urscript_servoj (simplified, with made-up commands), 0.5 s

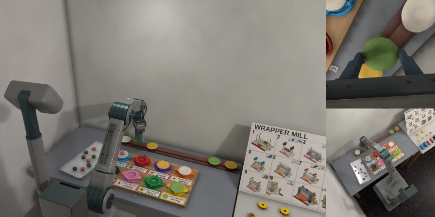R joints -1 35 9 82 -6 64 61, 632 69 76, 0 0 -100, 76 64 0, 70. Torso joints 481. Base. Camera -743 -559 1071, 84 29 -46, 34 -94 3
servoj([-0.0117, 0.6073, 0.1654, 1.4337, -0.1087, 1.1096, 1.0663])
rq_move(93)
set_torso([0.481])
set_base([0.000, 0.000, 0.0000])

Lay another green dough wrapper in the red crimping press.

servoj([0.1153, 0.3326, 0.1525, 1.8554, -0.0652, 0.9601, 0.9355])
rq_move(95)
set_base([0.000, 0.000, -0.0002])
